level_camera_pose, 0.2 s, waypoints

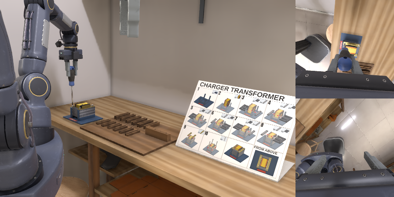R -40 12 615, 0 100 0, 20 0 -98, 110. L -378 250 1456, 1 100 -1, 62 0 79, 31. Base. Camera 493, 1 25 97, 100 -3 0
R490503404500600500520500402110 L406563614501600499562500579031 B500500500

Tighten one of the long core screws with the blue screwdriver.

L405563614501600500516500599022
